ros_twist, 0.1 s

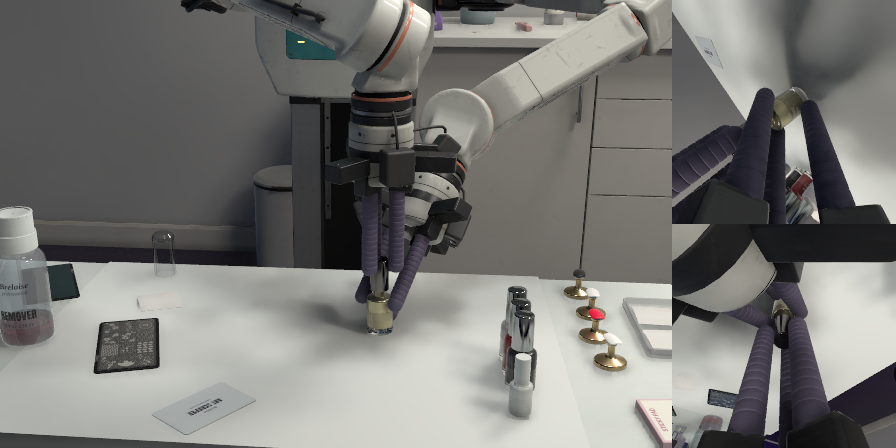R 725 106 836, 1 0 -100, 8 100 0, 19. L 717 110 784, 63 -33 -70, -62 32 -71, 32. Camera 1625 160 1177, -94 -11 -31, -11 99 0

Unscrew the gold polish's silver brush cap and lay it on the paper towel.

right_twist: {linear: {x: 0.000, y: 0.000, z: 0.000}, angular: {x: 0.00, y: 0.00, z: 0.00}}
right_gripper: {position: 0.009}
left_twist: {linear: {x: 0.000, y: 0.000, z: 0.000}, angular: {x: 0.00, y: 0.00, z: 0.00}}
left_gripper: {position: 0.020}
